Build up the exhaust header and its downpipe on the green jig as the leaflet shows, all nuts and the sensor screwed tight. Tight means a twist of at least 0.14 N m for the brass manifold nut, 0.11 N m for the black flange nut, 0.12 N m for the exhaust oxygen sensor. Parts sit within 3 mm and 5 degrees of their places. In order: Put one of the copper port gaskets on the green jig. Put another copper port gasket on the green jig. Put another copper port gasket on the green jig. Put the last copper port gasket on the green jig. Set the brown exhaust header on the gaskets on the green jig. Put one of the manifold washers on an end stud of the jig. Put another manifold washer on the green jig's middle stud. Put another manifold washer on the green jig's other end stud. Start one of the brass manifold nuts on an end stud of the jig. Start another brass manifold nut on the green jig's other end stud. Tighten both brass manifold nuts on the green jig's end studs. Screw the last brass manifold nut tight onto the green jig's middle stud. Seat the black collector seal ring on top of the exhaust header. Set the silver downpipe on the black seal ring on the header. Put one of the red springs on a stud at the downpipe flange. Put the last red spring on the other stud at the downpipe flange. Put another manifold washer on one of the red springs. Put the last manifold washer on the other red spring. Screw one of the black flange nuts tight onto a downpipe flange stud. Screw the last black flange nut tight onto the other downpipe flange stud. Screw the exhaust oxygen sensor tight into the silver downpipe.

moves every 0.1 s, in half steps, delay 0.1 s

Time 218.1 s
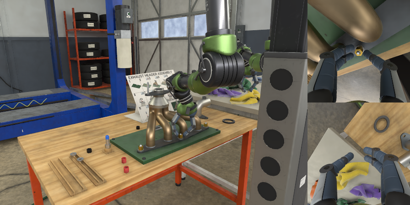C515 R641572579500600501400500503023t500479645i512519646m488520647e634525494 L534603494479598498598521508022t500520645i512481646m488481647e552523414

L502510501503412500500i500499500
hold
L501502498503480500500
hold
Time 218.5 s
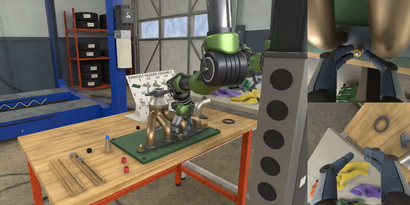C515 R641572579500600501400500503023t500479645i512519646m488520647e634525494 L534605495484598488578520559023t500520645i512481646m488480647e553522412

hold
L500500500500500500500
Lt500497500i500504500m500505499
L500500500500498500500t500496500
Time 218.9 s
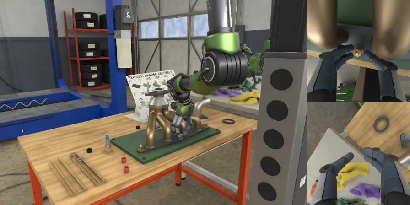C515 R641572579500600501400500503023t500479645i512519646m488520647e634525494 L535605495484598488577520561023t500520645i512480646m488480647e553522411

L500500500499496502500i500505500m500505500
L500500500500494500500t500496500i500505500m500499500
Lt500496500i500505500m500499500
Lt500496501i500499500
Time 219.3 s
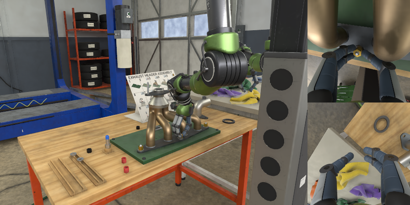C515 R641572579500600501400500503023t500479645i512519646m488520647e634525494 L534605495484598487576520562016t500516645i512484647m488483647e553522411

Lt500496500i500499500
Lt500496498i500506498m500505498
L500500497499506502500t500491495i500512496m500510497
L501500496499532502500t500486493i500515494m500514495
L501500496500568500500i500513495m500512496
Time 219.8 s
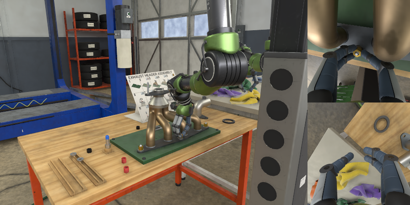C515 R641572579500600501400500503023t500479645i512519646m488520647e634525494 L534605495484598488575520563011t500513645i512486647m488483646e553522411

L502498494500606500500
L501498493500634500500
L499498492500650500500
L499498492498658499500
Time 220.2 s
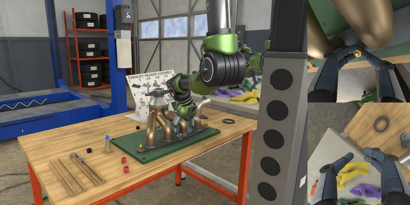C515 R641572579500600501400500503023t500479645i512519646m488520647e634525494 L535605494480598495595521524009t500513645i512488646m488485646e552522413

L496498492498660499500
L495500493498660499500
L495498493498660499500
L494498495499662502500
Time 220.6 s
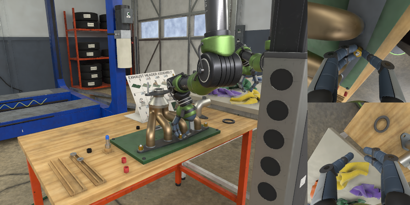C515 R641572579500600501400500503023t500479645i512519646m488520647e634525494 L534605494483598512581521445009t500513645i512488646m488486646e551523416

L492498497499662502500
L491498498499662502500
L490498500499660502500
L490498503499658502500
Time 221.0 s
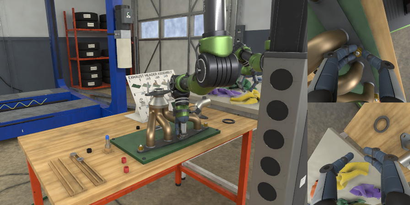C515 R641572579500600501400500503023t500479645i512519646m488520647e634525494 L534605493498598521512521403009t500513645i512488646m488486646e549524417

L490498503499648502500
L492498504500630503500
L493498502500592503500
hold
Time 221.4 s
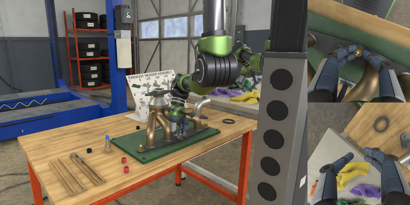C515 R641572579500600501400500503023t500479645i512519646m488520647e633525494 L533605493514598515439521424009t500513645i512488646m488486646e548523416

hold
hold
hold
hold
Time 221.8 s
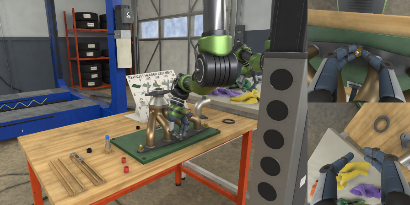C515 R641572579500600501400500503023t500479645i512519646m488520647e634525494 L533605493516598512423520440009t500513644i512487646m488486646e548523415

Lt500490496i500509497m500507498
L499498502502500501500t500496499i500503499m500502500
Lt500501500i500499500m500499500
Lt500502500i500498500m500498500
L500498500t500503500i500497500m500497500
L500496500500494500500t500504500i500497500m500496500
L501492498500466500500i500498499
